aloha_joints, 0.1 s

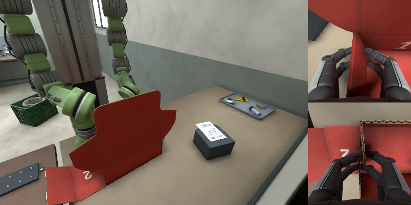R joints -11 2 26 74 136 126 58, 496 -115 34, 1 1 -100, 1 100 1, 0, tips 18 2 143, 18 15 145, -18 6 141, -18 -7 141. L joints -19 -24 35 79 144 58 -81, 546 108 34, 70 4 -71, -1 -100 -7, 23, tips 19 18 146, 18 -21 146, -18 -23 146, -18 28 145. Torso joints 825. Base. Camera 887 -160 488, -69 53 -50, 61 80 1
[-0.333, -0.411, 0.607, 1.376, 2.513, 1.012, -1.414, 0.18, 0.019, 0.018, 0.146, 0.018, -0.021, 0.146, -0.018, -0.023, 0.146, -0.018, 0.028, 0.145, -0.192, 0.032, 0.451, 1.288, 2.376, 2.194, 1.004, 0.00, 0.018, 0.002, 0.143, 0.018, 0.015, 0.145, -0.018, 0.006, 0.141, -0.018, -0.007, 0.141, 0.825, 0.000, 0.000, 0.000]

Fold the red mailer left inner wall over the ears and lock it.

[-0.323, -0.440, 0.609, 1.414, 2.537, 0.974, -1.400, 0.17, 0.019, 0.016, 0.146, 0.018, -0.021, 0.147, -0.018, -0.020, 0.145, -0.018, 0.027, 0.145, -0.192, 0.038, 0.440, 1.277, 2.382, 2.181, 1.011, 0.00, 0.018, 0.016, 0.134, 0.018, -0.003, 0.137, -0.018, -0.009, 0.133, -0.018, 0.008, 0.133, 0.825, 0.000, 0.000, 0.000]
